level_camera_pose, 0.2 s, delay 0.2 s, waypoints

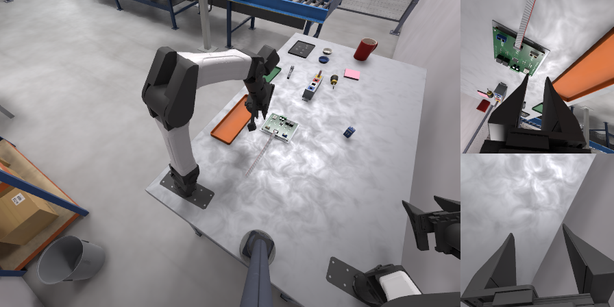R 522 500 174, 15 74 65, 96 -26 8, 75. L 117 523 512, 35 89 28, -89 22 39, 26. Camera 633, 0 83 55, 100 0 0
R630625293515574565596474508075 L529631378535589528411522539026

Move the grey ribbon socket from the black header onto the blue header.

L544638379525592531413508548020
